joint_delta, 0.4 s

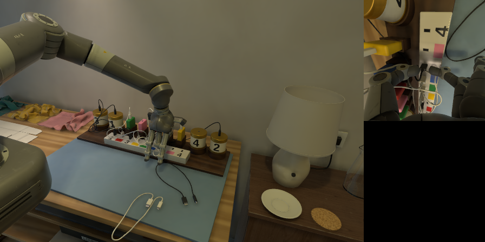R joints -32 80 -59 89 -72 -63 -42, 711 -63 85, 22 2 -98, -98 -1 -22, 19, tips 0 -23 158, 30 120 161, 0 20 160, -30 118 163. Torso joints 974. Base. Camera -73 -423 627, 84 30 -45, 36 -93 4

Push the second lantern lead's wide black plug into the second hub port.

R518478487504485479496503t500499500i500505496m500501500r500507494 B500500500
